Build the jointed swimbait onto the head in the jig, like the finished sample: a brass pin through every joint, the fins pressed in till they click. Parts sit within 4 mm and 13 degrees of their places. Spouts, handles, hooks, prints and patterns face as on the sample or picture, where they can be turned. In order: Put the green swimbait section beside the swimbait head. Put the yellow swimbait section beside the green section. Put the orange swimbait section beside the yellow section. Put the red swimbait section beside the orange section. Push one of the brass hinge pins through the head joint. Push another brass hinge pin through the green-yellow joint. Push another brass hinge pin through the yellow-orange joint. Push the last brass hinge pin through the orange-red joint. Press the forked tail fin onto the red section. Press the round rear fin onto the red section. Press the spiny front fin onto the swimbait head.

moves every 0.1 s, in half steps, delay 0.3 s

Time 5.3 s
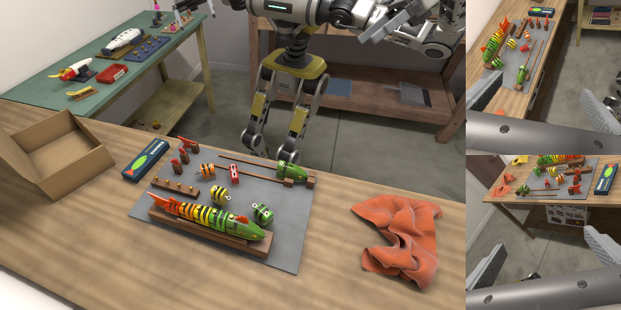C547 R462580488528552419404522481110e446570603 L573569403424564488518539590110e648590441

hold
B504500503
B514500512
B528501524
L498502496 B541501535
B551502543
R500502497 B557502548
B559503551
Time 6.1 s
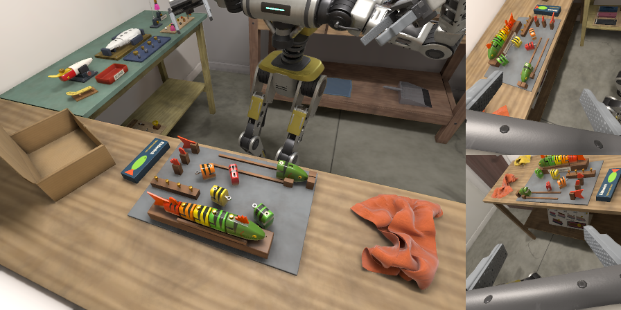C547 R459580477532552420405522477110e440570594 L575569398425564484513539591110e647590440

R501500499 B558503550
L503500500 B554502546
B546502539
B535501530
L500500503 B521501519
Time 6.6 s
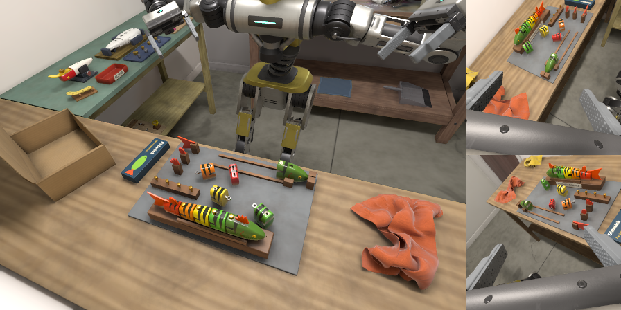C547 R453580434546552428411522459110e413570547 L581569378429564470496539592110e645590433

B508500508
R500498506
L500498503
hold
hold
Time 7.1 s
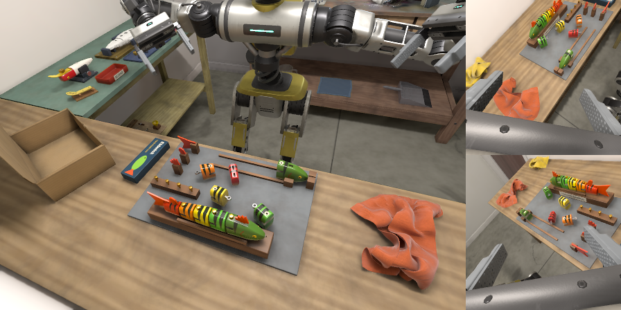C547 R453580415552552432415522452110e402570519 L585569370432564465489539591110e644590429

hold
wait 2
L500502497
L500506494501496501500
L498510490506494503500
L495514487507494504500e497508494
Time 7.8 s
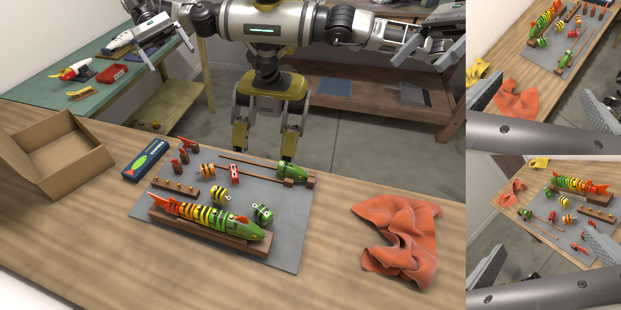C547 R453580416552552432415522452110e402570520 L585569370432564465489539591110e644590430

L494516483507492504500e494512489
L492520479507490504500e496512493
L489524476509488505500e494512492
L488526475510486507500e494516492
L485528472513486507500e493516487
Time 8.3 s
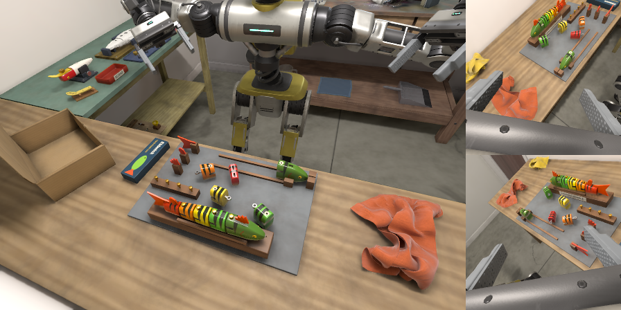C547 R453580416552552432415522452110e402570520 L584572367432564464483534592110e643592429

L482534469513486507500e490514482
L476534467513486507500e490518482
L472536468513486507500e488518481
L469536468511486505500e487518479
L465538470511486505500e485518478
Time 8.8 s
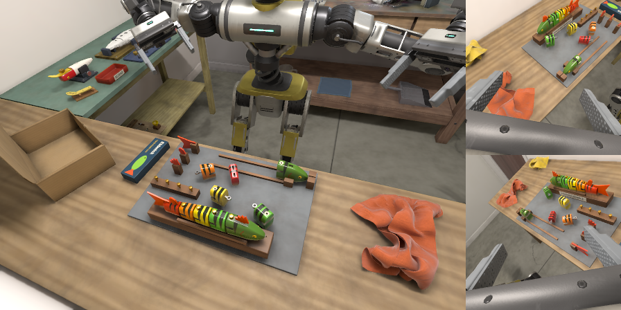C547 R453580416552552432415522452110e402570520 L580580360433564462470523593110e641596426

L458536471511486505500e484516476
L454536473511488505500e484516476
L451534473510490504500e482512472
L448534476509490503500e481510471
L447532480509490503500e481508471
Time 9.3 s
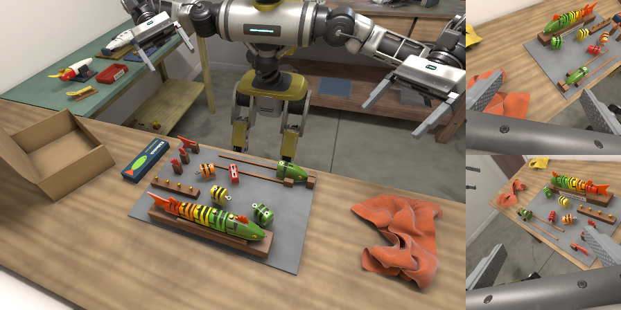C547 R453580416552552432415522452110e402570520 L571590351434565461457510590110e637600419

L446530484506492503500
L446526484504494501500
L446524487504494501500e481496471
L449522490503496500500e484492474
L453520494501496499500e484494476
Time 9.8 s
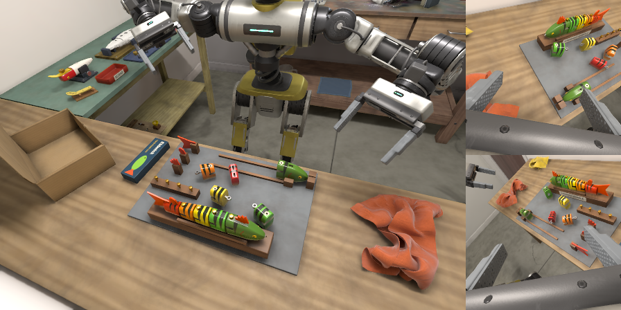C547 R453580416552552432415522452110e402570520 L556599345436566461449501586110e632602411

L455518496501496499500e484494476
L459516497e487490479
L463512498500498500500e487492482
L470510499e485494483
L475510501499498499500e488494486
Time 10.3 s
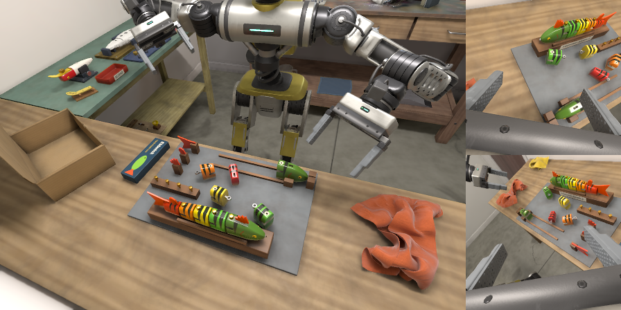C547 R453580416552552432415522452110e402570520 L542605342438567460445499583110e627601404

L477510501e494490489
L483506500e494492492
L490504499e497494494
L494502500e496498496
hold
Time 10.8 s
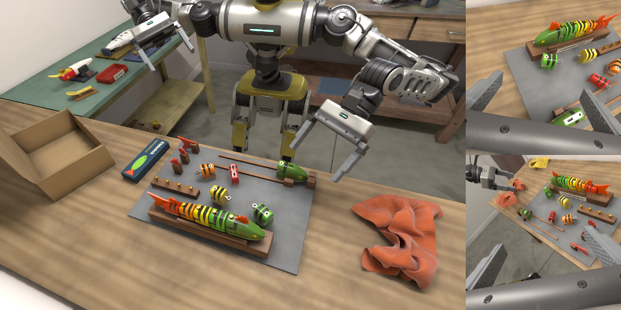C547 R453580416552552432415522452110e402570520 L534608342439568458443500582110e624599399

L499500501
hold
hold
L496504496500492497460
L491508492501480496460
L484512485504464496460
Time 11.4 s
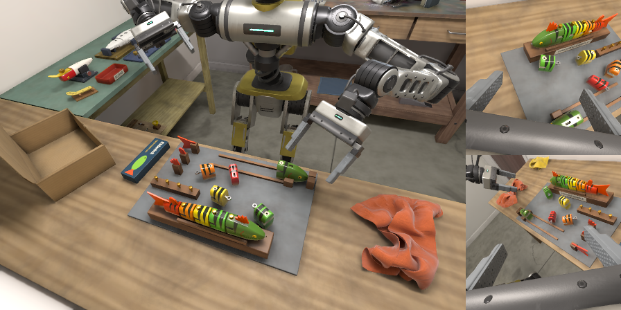C547 R453580416552552432415522452110e402569520 L532609342439568458443500582110e623599399

L478518479507452493473
L473522477508444494500
L471522475508438494500
L471522478508436494500
L471522481510436495500e406498460
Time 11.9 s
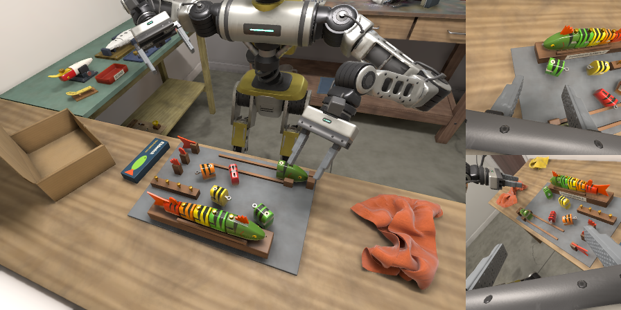C547 R453580416552552432415522452110e402569520 L529611339454571447425500566044e615602393

L473524482511436497500e414474463
L473522482511436500500e420458465
L471522484510438501500e420452471
L470522485510438501500e420454479
L469522487510438504500e416454487
